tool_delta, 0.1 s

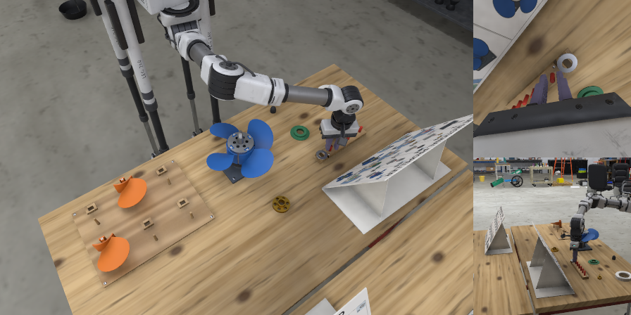R 320 903 676, 0 100 0, -100 0 -7, 19. Base. Camera 952, -1 82 57, 100 1 0

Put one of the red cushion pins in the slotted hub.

R500500504500500500500 B500500500
